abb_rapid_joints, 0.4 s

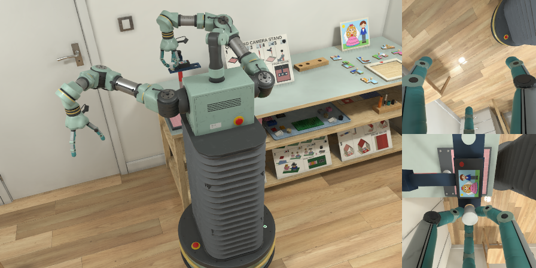R joints 119 -7 -94 65 -99 117 63, 461 121 335, 0 0 -100, -87 49 0, 23, tips 0 -19 146, 18 11 146, -16 9 146. L joints 102 42 65 113 29 127 66, 49 608 252, 0 0 -100, 0 -100 0, 142, tips 0 82 147, 71 -41 147, -71 -41 147. Torso joints 255. Base. Camera -1361 399 1216, 79 -17 -59, -27 -96 -7
T_ROB_R: MoveAbsJ [119.4,-7.5,-93.9,65.4,-99.3,116.7,63.5], vmax, fine, tool0;
T_ROB_R: g_MoveTo 22.6;
T_ROB_R: Set_thumb [0.0,-18.7,145.8];
T_ROB_R: Set_index [18.2,10.7,145.7];
T_ROB_R: Set_middle [-15.8,8.9,146.0];
T_ROB_L: MoveAbsJ [102.3,41.7,64.7,113.3,29.3,127.3,66.1], vmax, fine, tool0;
T_ROB_L: g_MoveTo 142.1;
T_ROB_L: Set_thumb [0.0,82.0,146.6];
T_ROB_L: Set_index [71.1,-41.0,146.5];
T_ROB_L: Set_middle [-71.1,-41.0,146.5];
Set_torso [254.7];
Set_base [0.0,0.0,0.0];

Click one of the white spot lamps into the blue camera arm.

T_ROB_R: MoveAbsJ [118.7,-7.3,-93.9,66.2,-99.5,116.1,64.3], vmax, fine, tool0;
T_ROB_R: g_MoveTo 8.0;
T_ROB_R: Set_thumb [0.0,3.7,133.5];
T_ROB_R: Set_index [-11.4,-5.5,125.0];
T_ROB_R: Set_middle [11.5,-6.8,126.9];
Set_base [0.0,-0.1,0.0];
